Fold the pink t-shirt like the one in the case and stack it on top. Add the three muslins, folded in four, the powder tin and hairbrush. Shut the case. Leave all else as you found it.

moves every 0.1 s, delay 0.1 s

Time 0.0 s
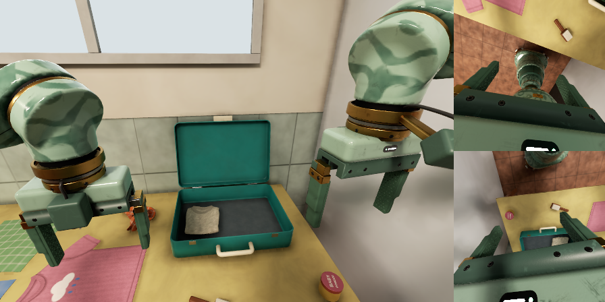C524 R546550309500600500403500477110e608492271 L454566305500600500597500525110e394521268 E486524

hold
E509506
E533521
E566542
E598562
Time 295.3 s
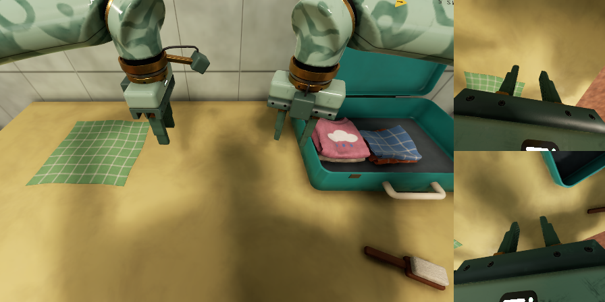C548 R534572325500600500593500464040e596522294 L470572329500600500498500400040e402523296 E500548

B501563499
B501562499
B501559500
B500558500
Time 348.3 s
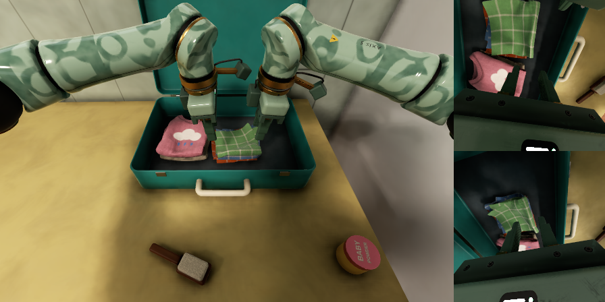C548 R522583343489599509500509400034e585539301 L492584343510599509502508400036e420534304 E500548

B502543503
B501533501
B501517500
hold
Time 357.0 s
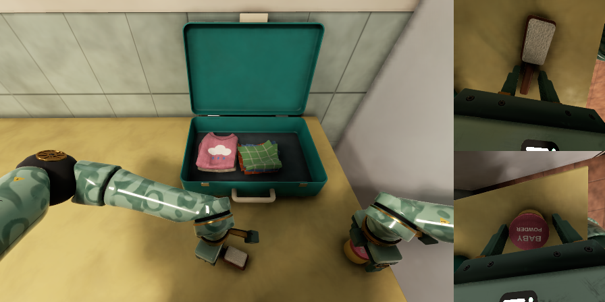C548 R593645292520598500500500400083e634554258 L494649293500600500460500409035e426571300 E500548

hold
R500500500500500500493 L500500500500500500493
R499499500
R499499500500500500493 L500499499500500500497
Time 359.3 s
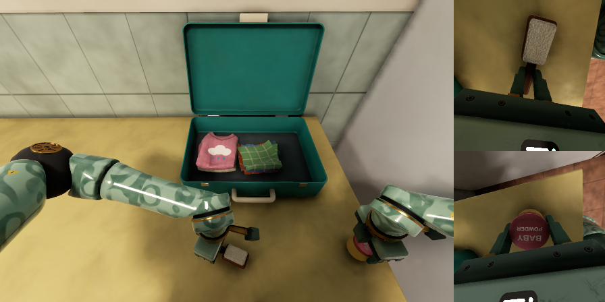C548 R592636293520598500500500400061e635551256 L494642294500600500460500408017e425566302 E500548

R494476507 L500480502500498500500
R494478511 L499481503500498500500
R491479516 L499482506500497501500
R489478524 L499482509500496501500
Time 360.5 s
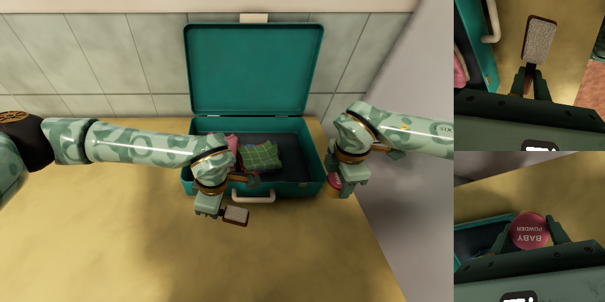C548 R576616330521598499500500400061e619548284 L494622312500600500477500403017e423554306 E500548

R485500538 L499493528500494500500
R485500537 L499494529500494500500
R487501534 L500495529501494500500
R490502529 L500497530501494500500
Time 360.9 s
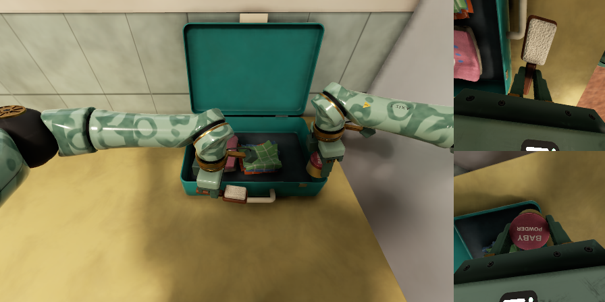C548 R570617346521598499500499400061e607549294 L493620325500600500486500401017e425552306 E500548

R493507523 L500498532501494500500
R495514518 L500500532501494500500
R496522515 L500502532500494500500
R497528512 L499503530500494500500
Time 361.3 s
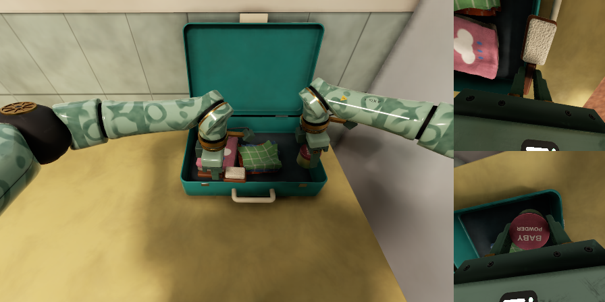C548 R568621354521598500500500400061e600551298 L493620338500600500494500400017e428552307 E500548

R498528507 L499504521501496500500
R500524503 L500505511501497500500
R501520500 L500506506
R500518499 L501507503
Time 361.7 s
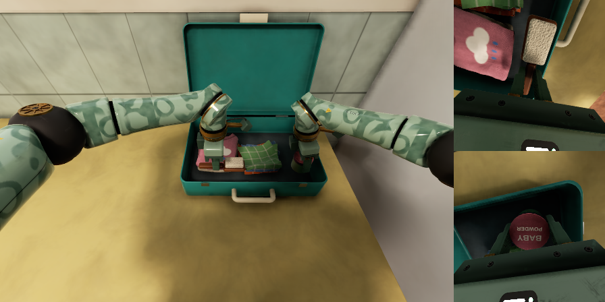C548 R567633357521598500500500400061e594558299 L493622346500600500500500400017e433553307 E500548

R499517499 L500510502
R500516499 L500512502
R500515499 L500513501
R500512499 L500513500
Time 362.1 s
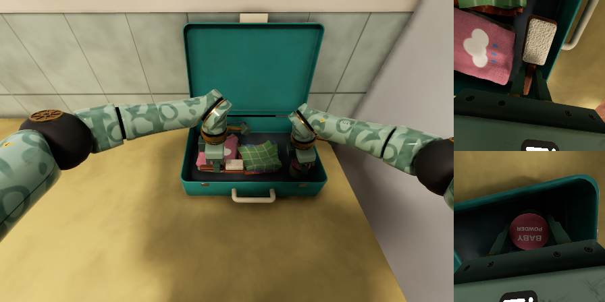C548 R567642357521598500500500400061e591563299 L493627348500600500500500400017e436556307 E500548

R500507499 L500508499
hold
hold
L500510500
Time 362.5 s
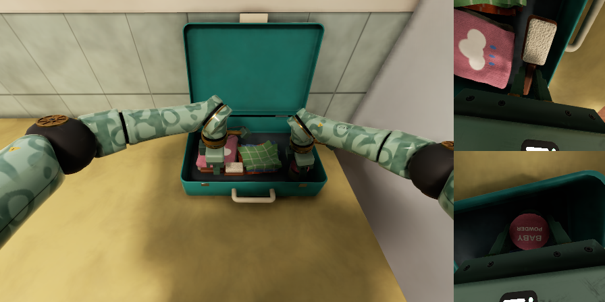C548 R567643357521598500500500400061e590564299 L493630347500600500500500400017e436557307 E500548

R500500500 L500520501
L500522500
L500519500
L500518500
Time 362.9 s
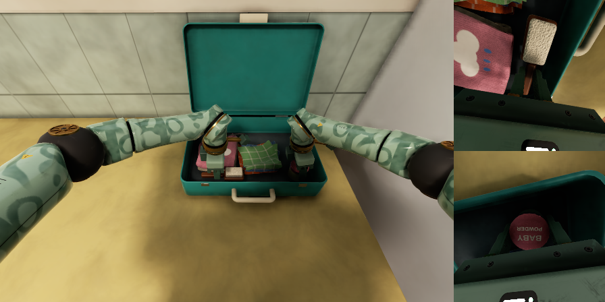C548 R567643357521598500500500400061e590564299 L493638348500600500500500400017e438561306 E500548

L500515500
L500513500
L500511500
L500510499
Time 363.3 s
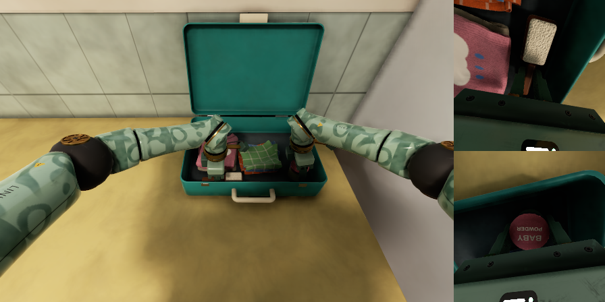C548 R567643357521598500500500400061e590564299 L493645348500600500500500400017e441566304 E500548

L500508500
L500504500
hold
hold
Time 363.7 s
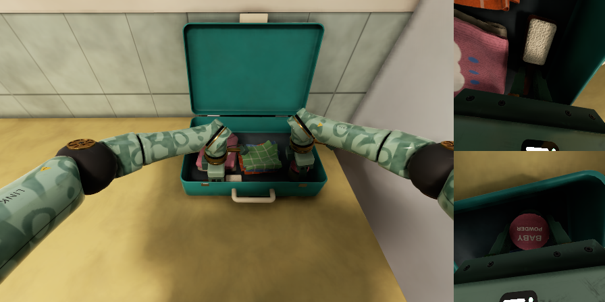C548 R567643357521598500500500400061e590564299 L493648348500600500500500400017e442567304 E500548

hold
L500500500500500499507
hold
R500501500500500500521 L500499499500500500511
hold
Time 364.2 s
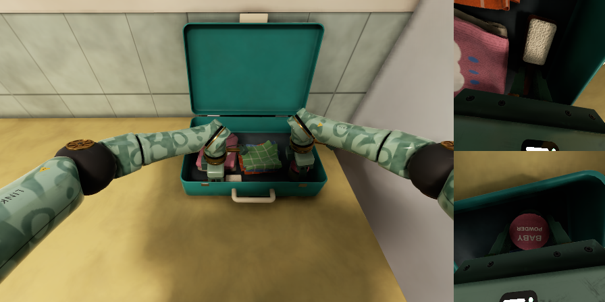C548 R567643357521598500500500400061e590564299 L493648348500600500500500400028e441568303 E500548

hold
L500500500
hold
hold
R500492499 L500491499
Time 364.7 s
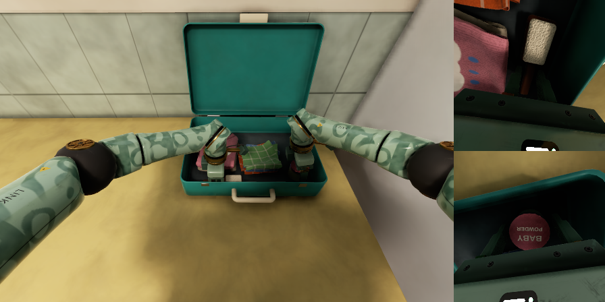C548 R567644357521598500500500400082e590565299 L493648348500600500500500400028e442568303 E500548

R499484499 L500482499
R499481499 L500479500
R499481499 L500480500
R499480500 L500478500
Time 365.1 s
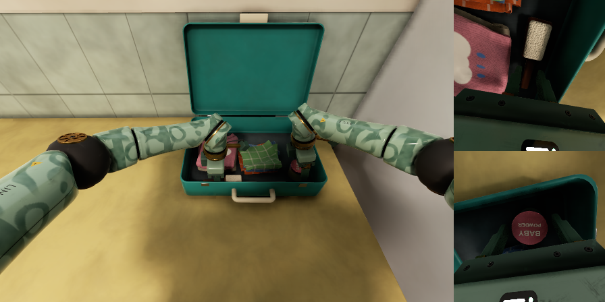C548 R567637357521598500500500400082e593560299 L493641348500600500500500400028e439563305 E500548

R500481499 L499478499
R500480498501499501500 L498477498
R499478497501499502500 L497476496
R499476496502500503500 L494473494
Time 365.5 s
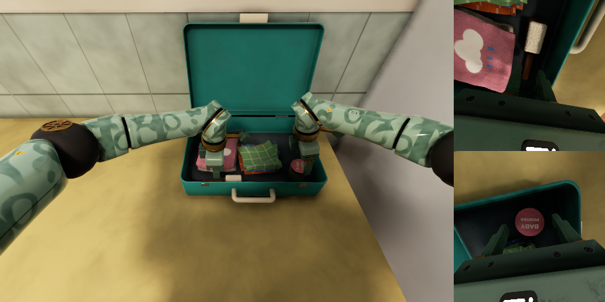C548 R567630357520598501500501400082e595557299 L493632348500600500500500400028e436559306 E500548

R499476495502500503500 L489473491500500500503
R499478495502500503500 L486476488
R499481495502499503500 L485481487
R500484495502499503500 L484486486499501500500
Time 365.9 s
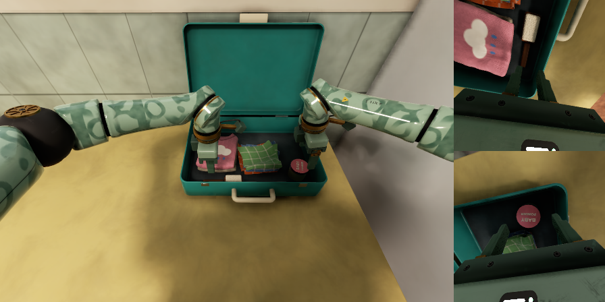C548 R566619355515599505501505400082e603551296 L488620343500600501500501400028e425551307 E500548

R500486496503499503500 L482489485499503501505
R500487497503498503500 L479491484500503501500
R499487497502498502500 L477491483500502500500
R499488497502498502500 L474492482499502500500
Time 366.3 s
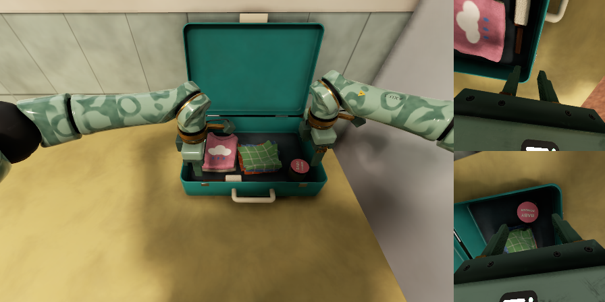C548 R566612353510599509503509400082e607549294 L479615337500600501497501400033e414548304 E500548

R500489497503499502500 L472493481499503500503
R500490497503499503500 L470494479500503500500
R499490497502498503500 L467494478500502500500
R499491497502498502500 L464495476499502501500
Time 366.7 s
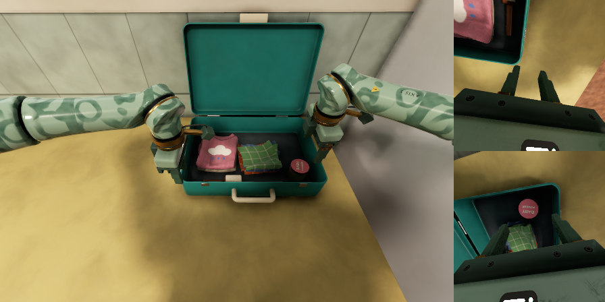C548 R566608352507599514505513401082e611548291 L466612328501600501493501400036e399546297 E500548

R499492498503498502500 L462496475499503501500
R500493498503498502500 L461497474500503500500
R500495498502498503500 L459498473500502500504e463492465
R500496498502498503500 L455499471499502501500
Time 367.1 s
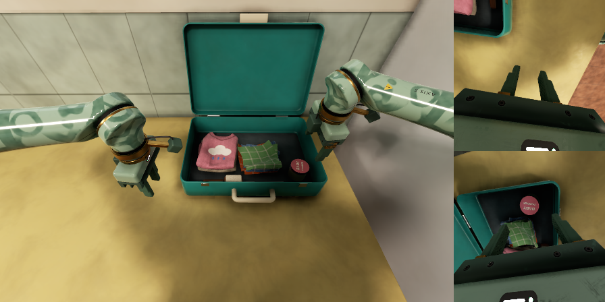C548 R565605352504598517507517402082e613547289 L452610318501600501489501401036e387544287 E500548

R500497499503499502500 L457499472499503501500
L474499482
L491500494
hold
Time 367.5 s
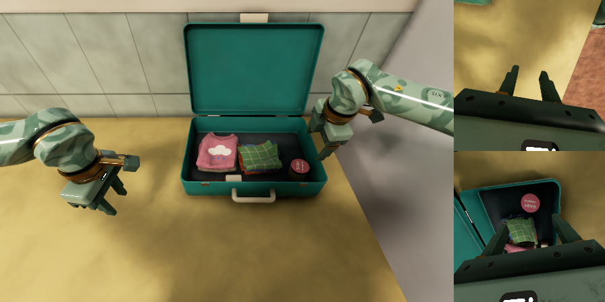C548 R566603351500598521509521403082e615547288 L436609307501600501486501401040e374541272 E500548

hold
hold
hold
hold
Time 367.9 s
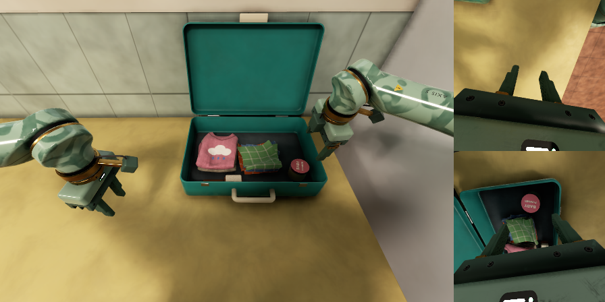C548 R565603351500598521508521403082e615547287 L435609307500600500486500401040e374541271 E500548

B500500501
B500500511
B500500528
B500500543
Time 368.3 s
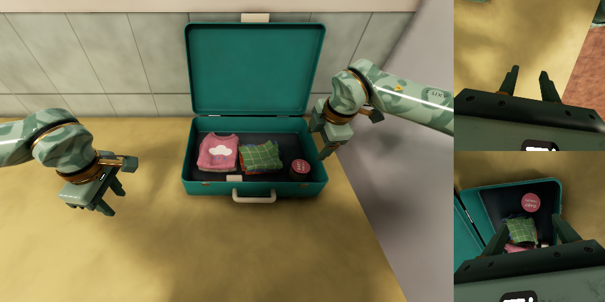C548 R565603351500598521508521403082e615547287 L435609307500600500486500401040e374541271 E500548

B500500553
B500500555
B500500548
B500500534
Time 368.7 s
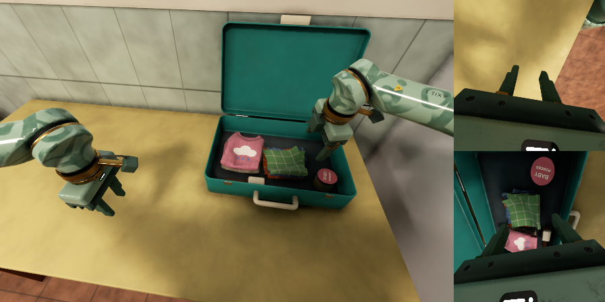C548 R566603351500598521508521403082e614547289 L435610307500600500486500401040e374541269 E500548

B500500516
hold
hold
hold
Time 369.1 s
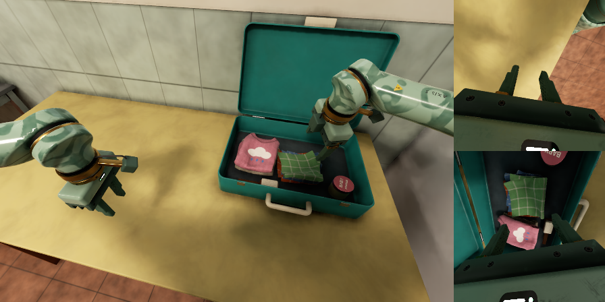C548 R565603351500598521508521403082e615547288 L435609307500600500486500401040e374541271 E500548

hold
E493493
E472473
E446449
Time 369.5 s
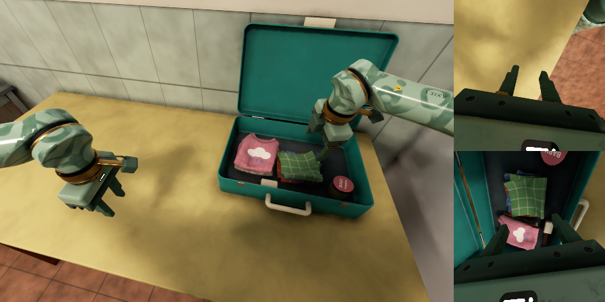C547 R563604352500598521510521403082e614548289 L434610306500600500488500401040e374542269 E499547

E429433
E434438
hold
hold
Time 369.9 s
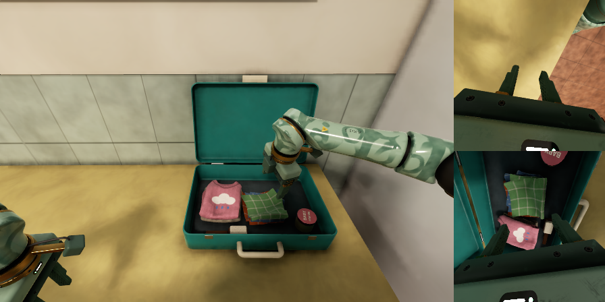C534 R532608361495598520533521408082e597552312 L418614285500600500512500401040e368546234 E485534

hold
hold
hold
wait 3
R498499499500499501500
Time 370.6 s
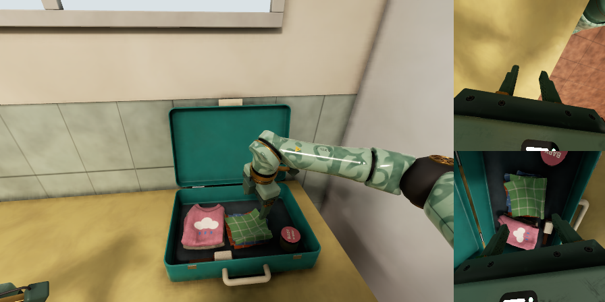C530 R523610362493598520540521411082e591554318 L414616278500600500519500402040e368548225 E481530

R494499498499498503500
R488498496498496506500e500498500
R481496494498494509500e499496501
R476493492498493511500e499497501
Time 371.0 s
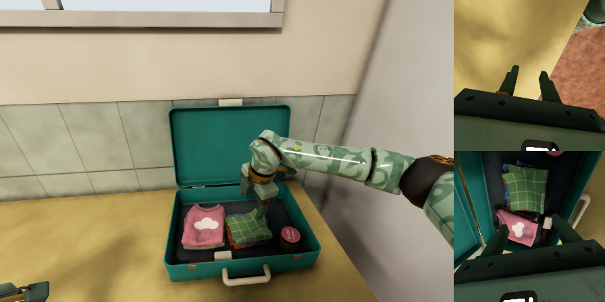C530 R518609361484597517543522413082e590553318 L414616278500600500519500402040e368548225 E481530

R471491490497493514500e501498500
R465487489497492518500e501498500
R461481487497492522500e501497500
R458475487496493525500e501496500
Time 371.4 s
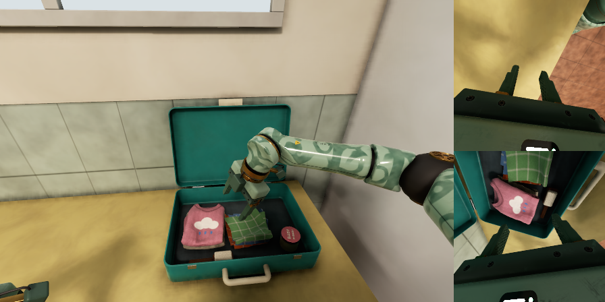C530 R502603356458590510546531417082e590552318 L414616278500600500519500402040e368548225 E481530

R456468488496495527500e500497500
R456460490496497530500e501497500
R458452493496500532500e501496500
R462446499496503533500e501496500
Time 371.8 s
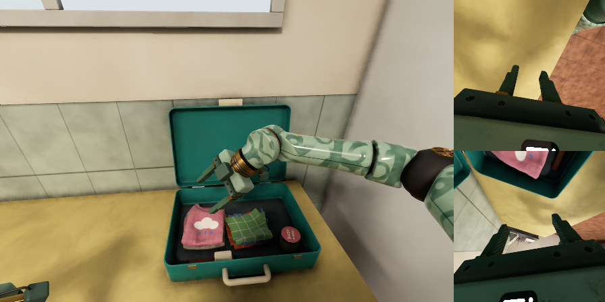C530 R483586352423564503533544417082e590550319 L414616278500600500519500402040e368548225 E481530

R468442506496507533500e500496500
R475438514495511533500e500497500
R484440522494515531500e501497500
R494444530493519529500e501497500
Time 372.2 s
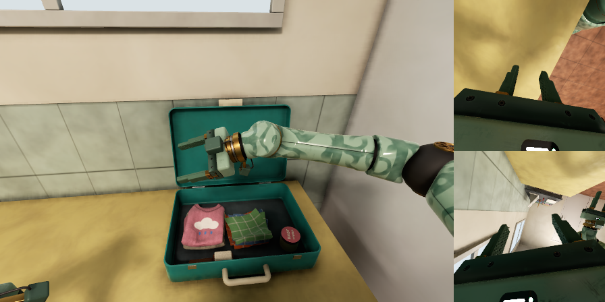C530 R472564357404527511503547412082e590548319 L414616278500600500519500402040e368548225 E481530

R503450536493522526500
R512458540492524522500e500497500
R519468542491526519500
R525479544490527515500
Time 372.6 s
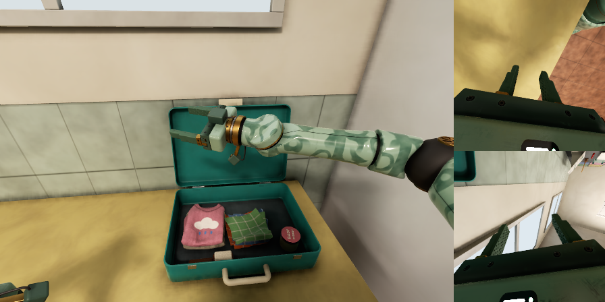C530 R476542375412494547453527416082e590545319 L414616278500600500519500402040e368548225 E481530

R529490541490526511500e500498500
R531498536489525507500
R532505530489524504500
R531509525489522502500
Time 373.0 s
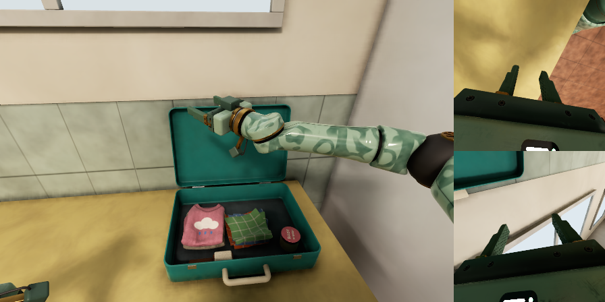C530 R489541392436494577423507437082e590543319 L414616278500600500519500402040e368548225 E481530

R529512520489520500500e500500500
R526513514491517499500e500501500
R522513510492514498500
R518510507493511497500
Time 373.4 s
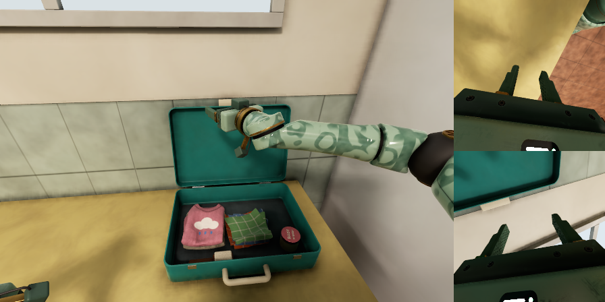C530 R500546398456505589410500456082e590543319 L414616278500600500519500402040e368548225 E481530

R513508504494508497500
R509506501496505498500
R505503500498503499500
hold
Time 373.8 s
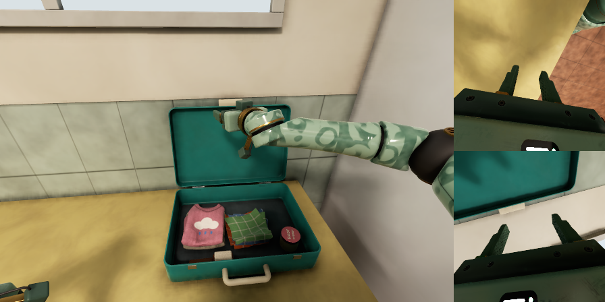C530 R505549400466514593406500466082e590542319 L414616278500600500519500402040e368548225 E481530

hold
hold
hold
R501500510499503500507
R502500520498507500514
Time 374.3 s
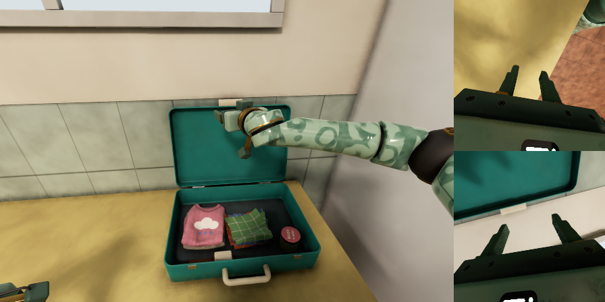C530 R505549402468515594405500468089e588541320 L414616278500600500519500402040e368548225 E481530

R502500524498508500500
R503500523498508499507
R504499522498508499500
R504498522498508500507
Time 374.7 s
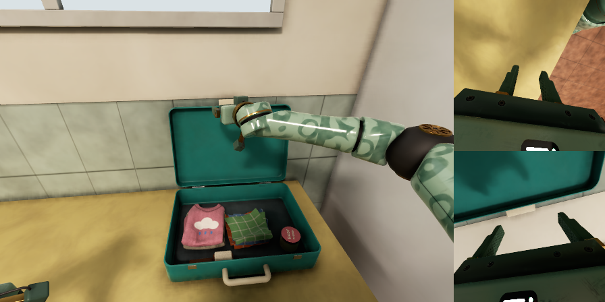C530 R507550412480518596402500479103e580541322 L414616278500600500519500402040e368548225 E481530

R503499523498508500500e478495505
R502500521498508499500
R502499513
hold
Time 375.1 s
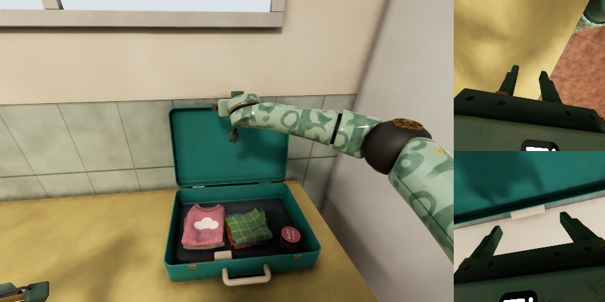C530 R508550421489521597401500489110e572540324 L414616278500600500519500402040e368548224 E481530

hold
hold
R499501507
R499502514
